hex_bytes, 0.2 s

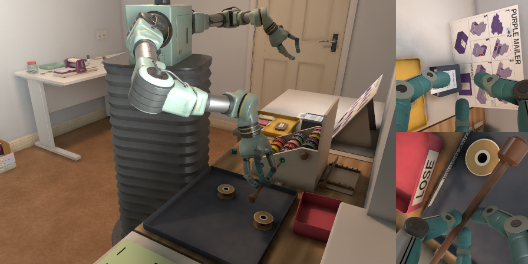R 199 497 802, 29 94 -18, -80 34 49, 15, tips 0 -8 147, 15 12 147, -15 11 147. L 454 236 1516, 71 71 1, 71 -71 1, 33, tips 0 25 146, 21 -12 147, -22 -12 147. Base. Camera 594, 0 39 92, 100 -1 0

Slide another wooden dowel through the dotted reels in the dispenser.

78C7F4805800800800FFD800800800800800800800800800800800800800800800C3D800800800800800800800800800800800800
